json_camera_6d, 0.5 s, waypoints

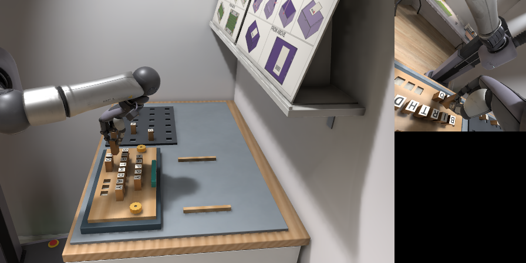R -225 26 847, -2 88 47, -97 -14 21, 5, tips 13 28 104, 13 52 105, 6 38 53, -8 36 47. Base. Camera 552, 3 -88 -47
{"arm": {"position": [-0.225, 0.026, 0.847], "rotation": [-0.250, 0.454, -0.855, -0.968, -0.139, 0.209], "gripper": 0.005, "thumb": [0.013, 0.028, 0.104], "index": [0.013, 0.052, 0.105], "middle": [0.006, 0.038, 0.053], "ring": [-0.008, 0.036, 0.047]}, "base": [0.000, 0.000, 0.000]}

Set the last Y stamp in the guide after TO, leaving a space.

{"arm": {"position": [-0.240, 0.079, 0.805], "rotation": [0.106, 0.468, -0.877, -0.994, 0.023, -0.108], "gripper": 0.000, "thumb": [0.014, 0.041, 0.100], "index": [0.015, 0.039, 0.100], "middle": [0.006, 0.038, 0.053], "ring": [-0.008, 0.036, 0.047]}, "base": [0.000, 0.000, 0.000]}
